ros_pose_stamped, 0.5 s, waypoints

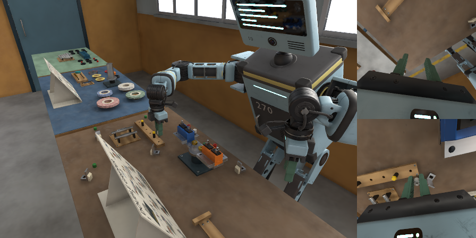R 534 -308 85, 1 1 -100, 2 100 1, 15. L 434 318 229, 1 0 -100, -77 -63 -1, 44. Base. Camera 978 637 701, -45 -76 -47, -85 52 -3
right_pose: {position: {x: 0.5337, y: -0.3084, z: 0.0849}, orientation: {x: 0.008, y: 1.000, z: 0.003, w: 0.003}}
right_gripper: {position: 0.0148}
left_pose: {position: {x: 0.4338, y: 0.3179, z: 0.2287}, orientation: {x: -0.904, y: 0.428, z: -0.006, w: 0.005}}
left_gripper: {position: 0.0437}
base: {forward: 0.0000, left: 0.0000, turn_left: 0.000}

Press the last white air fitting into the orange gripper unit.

right_pose: {position: {x: 0.5420, y: -0.2094, z: 0.1532}, orientation: {x: 0.007, y: 1.000, z: 0.002, w: 0.002}}
right_gripper: {position: 0.0000}
left_pose: {position: {x: 0.4340, y: 0.3182, z: 0.2285}, orientation: {x: -0.904, y: 0.428, z: -0.006, w: 0.004}}
